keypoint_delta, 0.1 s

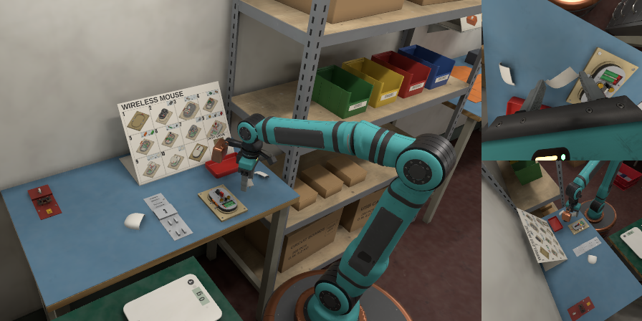R 101 968 1215, 0 100 0, -33 0 -94, 66. Camera 1829, 5 58 81, 100 -8 0

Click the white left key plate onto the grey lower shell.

R433487474478500500521500500
